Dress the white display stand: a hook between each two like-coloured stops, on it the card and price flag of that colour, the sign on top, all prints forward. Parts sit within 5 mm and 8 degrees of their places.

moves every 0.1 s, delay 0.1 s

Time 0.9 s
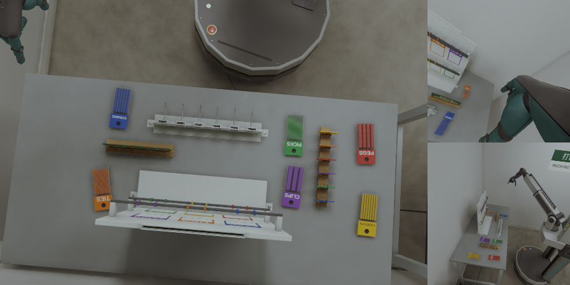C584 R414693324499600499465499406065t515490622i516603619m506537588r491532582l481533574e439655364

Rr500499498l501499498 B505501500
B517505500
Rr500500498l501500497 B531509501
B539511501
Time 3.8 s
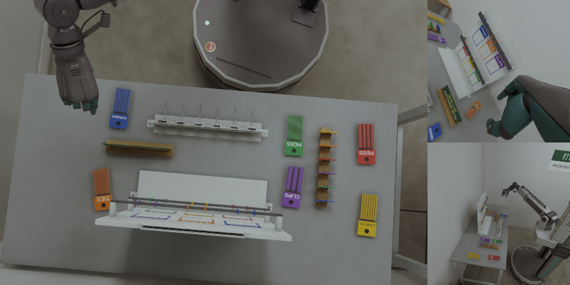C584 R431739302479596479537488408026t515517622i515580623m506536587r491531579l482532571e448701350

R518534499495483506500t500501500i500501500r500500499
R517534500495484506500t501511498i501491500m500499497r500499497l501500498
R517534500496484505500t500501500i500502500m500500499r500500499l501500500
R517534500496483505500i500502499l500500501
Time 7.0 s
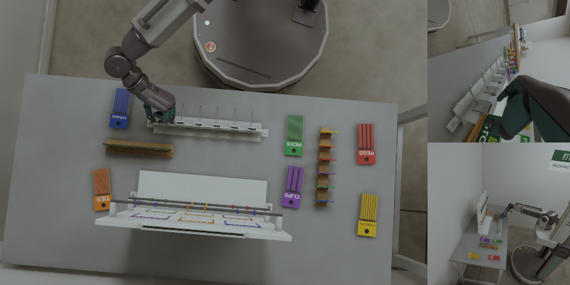C584 R462812300494576435600501491021t515520622i515575623m506536586r491531578l482532570e455765347

R500509500i500491500
R500505499t500505500i500492499
R500502499t500504500i500494499
Rt500501500i500501500
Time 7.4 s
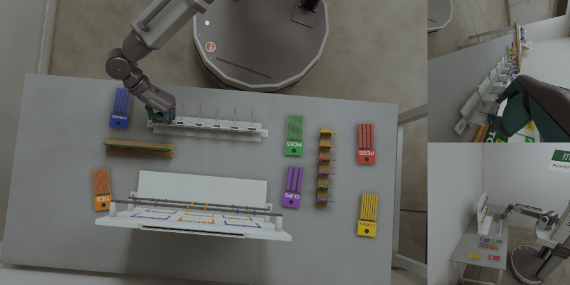C584 R462815300494576435600501491011t515525622i515566623m506536586r491531578l482532570e455767347

Rt501505498i501496499m500499499l501500500
Rt501511496i501490498m500498496r500499496l501499497
Rt502513496i502487497l502499496
R500499500t501507498i501493499m500498496r500499496
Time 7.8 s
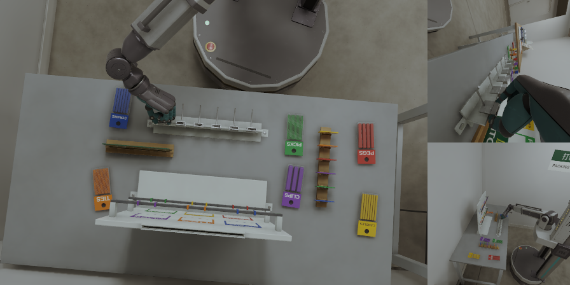C584 R462815300494576435600501491008t515527621i515565622m506535584r491531576l482532568e455767347

R500495500i501493499m500498496r500499496l502500496
R499490499i501492499m500498496r500499496l501499496
R499485499t501507498i501491498m500499496r500499496l501499496
R500482499t501509498i501490498m500499496r500499496l501499496
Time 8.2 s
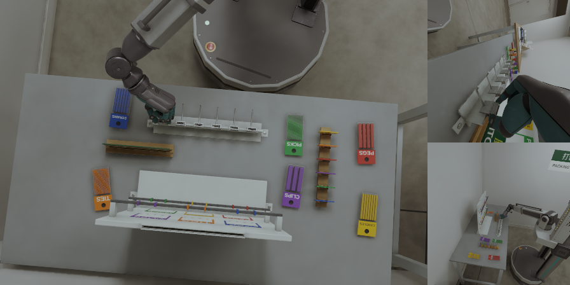C584 R461812300494576435600501491007t515527621i516565623m506533579r492530572l483531563e456764347

R500478496t501510498m500499496r500499496l501500496
R500473490t501512497i502489498m500499496r500499496
R501470478t501513496i502487497m500499496r500499496
R501469467501501500500t501514496i502485497m500500496r500500496l500501498
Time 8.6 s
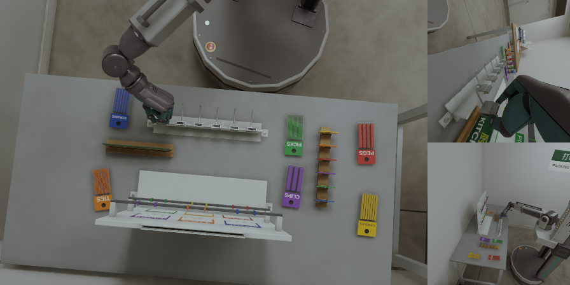C584 R462802297494576435600501491006t515527622i516564623m507532574r492528568l484530559e456754343

R500469461t501515495
R501470459501500499500m500501498r500500497
R501471458501500499500m500501498r500500497
R501472458
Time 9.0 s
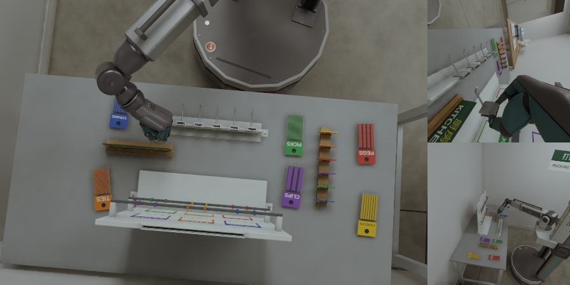C584 R462788280494577437600500491006t515526622i516563622m507532571r492528565l483531556e455743327

R501473458500500500500
R502474457501500500500
R501476456
R501478456501500500500
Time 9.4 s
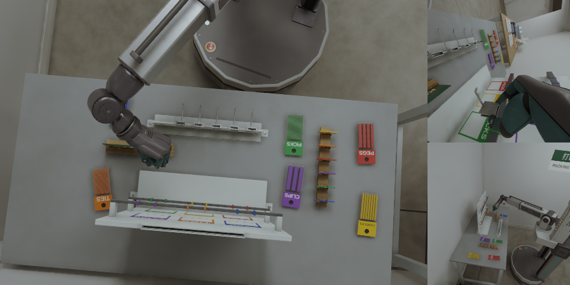C584 R463776262494579438600501491007t515526622i516563622m507533570r492528564l483531556e454732308

R501484458501500500500
R500491464501501500500
R499499475
R499505487
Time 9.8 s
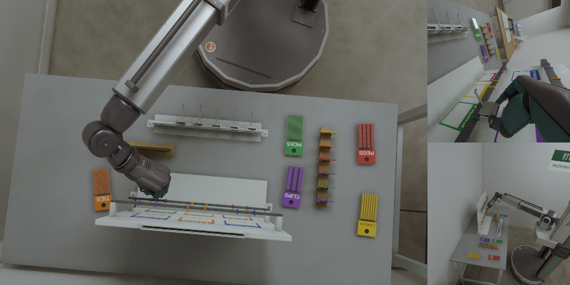C584 R463770245494580440600501490007t515526622i516563622m507533570r492528564l483531556e453728293

R500505495
R500502499
hold
hold
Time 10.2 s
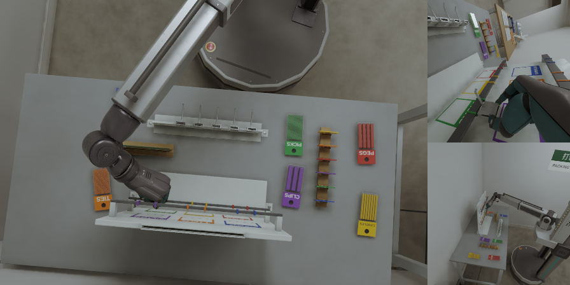C584 R463772242493580440599501490007t515526622i516563622m507533570r492528564l483531556e453730292

R500501500501500500500
R501503500502500500500
R501505500502500500500
R501506500502500500500
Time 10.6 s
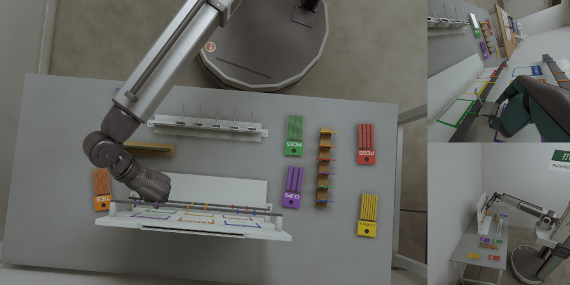C584 R463773243493581441599501490007t515526622i516563622m507533570r492528564l483531556e454730291

R500506500
R500505500
hold
hold
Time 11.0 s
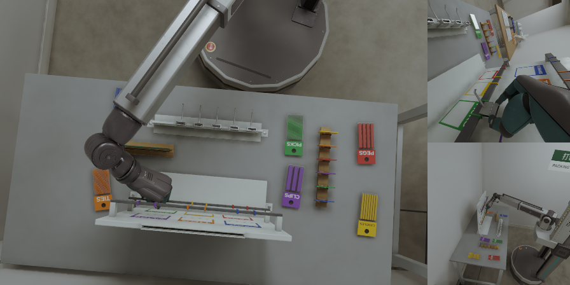C584 R464775243493582443599501490007t515526622i516563622m507533570r492528564l483531556e454732291

hold
R499504500501500500500t503516496
R499508499503500500500t502512497i501490498
R500510498503500500500t500504499i500497499r500500499
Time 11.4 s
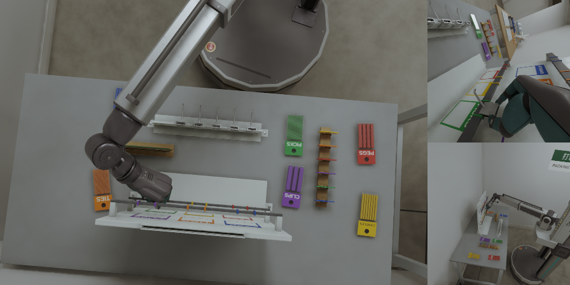C584 R464777242493583444599501490007t516526622i516563622m507533570r492528564l483531556e454733290

R500509499502500501500t499500500i500501500r500500501
R500506500t499499500r499500500
R500502500501500500500i500500501r500500499
Rt500499499r500500499
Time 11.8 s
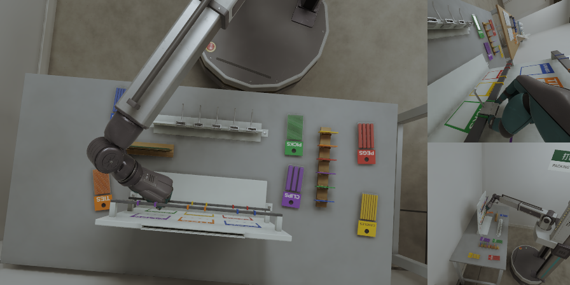C584 R464780242493584446599502490010t515524622i515565623m507533570r492528565l483531556e454735289

Rt500497499i499503500
Rt500493500i499509501m500500504r500500503l500499504
Rt500493500i499513500m500501506l499500505
Rt500496501i500511500m500502511r499502507l500500509
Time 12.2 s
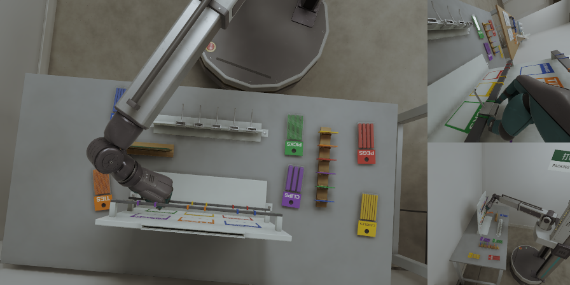C584 R464780242493584446599502490020t515518622i515573623m507533574r492528567l483531559e454735289

Rt501500500i500504500m500501505r499501506l500500505
Rt500502500i500499500m500500507l501500506
Rm500501506r500501503l500500505
Rr500501503
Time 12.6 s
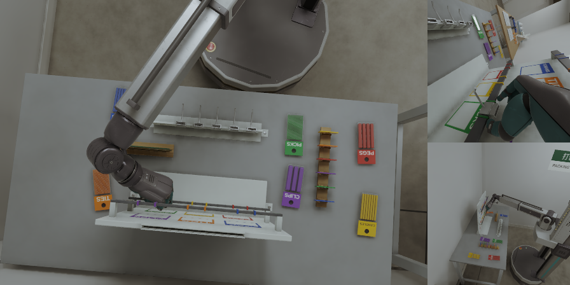C584 R464780242493584446599502490022t515519622i515576623m507534583r491530575l482530566e454735289

R499497501t500501500r500501503
R500492504m499501502r500501502l500501502
R501487511
R501483518m500501501
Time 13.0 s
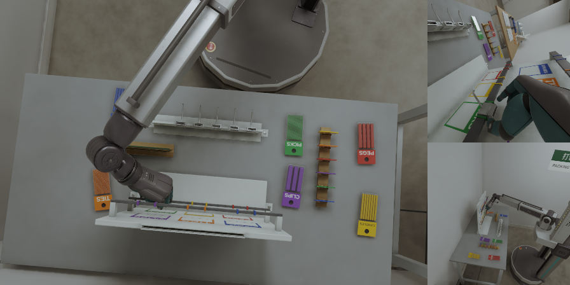C584 R464777245493584446599502490021t515519622i515576623m506536586r492531578l482531569e454732291

R503490526499500500500l500501501
R506503535497500500500l500501501
R508514541497499500500
R508520543497499500500
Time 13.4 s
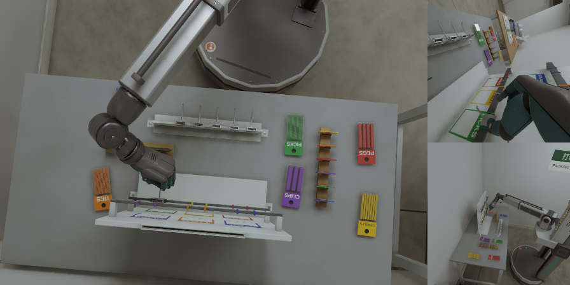C584 R466777259493582443600502490022t515519622i515576623m506536587r492531578l482532570e458732307

R508522542497500499500
R508524542497500499500
R508525541497499500500
R508526541498499500500
